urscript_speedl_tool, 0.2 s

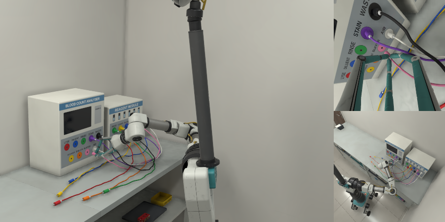R -327 677 1792, -72 57 41, 49 82 -29, 5, tips 0 -8 198, 8 4 199, -8 4 199. Base. Camera 1660, 1 23 97, 100 -6 0

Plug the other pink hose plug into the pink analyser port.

speedl(in_tool([0.000, -0.022, 0.029, -0.01, -0.04, -0.02]), a=5)
rq_move(255)
set_thumb([0.000, 0.000, 0.000])
set_index([0.000, 0.000, 0.000])
set_middle([0.000, 0.000, 0.000])
set_base([0.000, 0.000, 0.00])
